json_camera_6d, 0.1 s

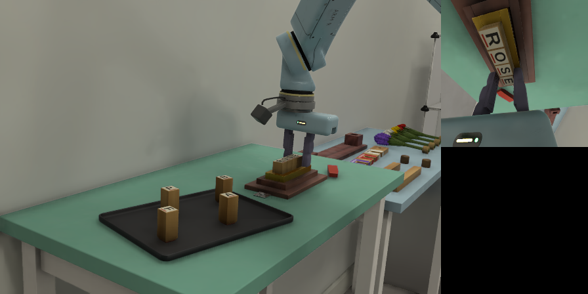R 130 18 936, -6 97 21, -82 -17 54, 26. Camera 268, 5 -97 -22
{"arm": {"position": [0.130, 0.018, 0.936], "rotation": [-0.568, 0.141, -0.811, -0.820, -0.174, 0.545], "gripper": 0.026}}

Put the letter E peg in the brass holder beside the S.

{"arm": {"position": [0.130, 0.016, 0.935], "rotation": [-0.568, 0.141, -0.811, -0.820, -0.174, 0.545], "gripper": 0.033}}
